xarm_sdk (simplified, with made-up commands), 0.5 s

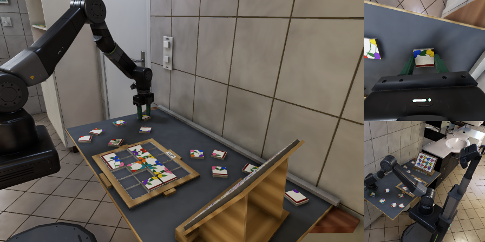R 634 155 29, 0 0 -100, 96 28 0, 51. Base. Camera 98 -869 500, 56 72 -40, 80 -60 4
arm.set_servo_cartesian([633.8, 154.6, 28.8, -179.9, 0.0, 106.4])
arm.set_gripper_position(392)
base.move(0.0, 0.0, 0.0)

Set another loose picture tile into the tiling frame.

arm.set_servo_cartesian([633.8, 153.4, 49.1, -179.8, 0.0, 106.4])
arm.set_gripper_position(353)
base.move(0.0, 0.2, 0.0)
